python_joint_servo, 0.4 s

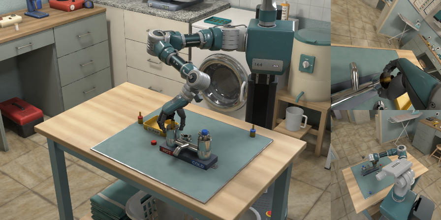R joints 99 58 -107 107 59 -97 117, 534 -316 112, -1 1 -100, 37 -93 -1, 51, tips 15 14 124, 24 80 126, 7 79 125, -10 40 67, -21 39 60. Torso joints 670. Base. Camera 2014 59 1001, -85 -23 -47, -26 97 -1
arm.servo_j([1.733, 1.013, -1.869, 1.868, 1.038, -1.690, 2.044])
arm.gripper.move(0.051)
arm.move_thumb(0.015, 0.014, 0.124)
arm.move_index(0.024, 0.080, 0.126)
arm.move_middle(0.007, 0.079, 0.125)
arm.move_ring(-0.010, 0.040, 0.067)
arm.move_little(-0.021, 0.039, 0.060)
torso.move(0.670)
base.move(0.000, 0.000, 0.000)

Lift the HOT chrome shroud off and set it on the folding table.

arm.gripper.move(0.032)
arm.move_index(0.024, 0.075, 0.126)
arm.move_middle(0.006, 0.078, 0.126)
arm.move_ring(-0.010, 0.040, 0.066)
arm.move_little(-0.021, 0.039, 0.059)
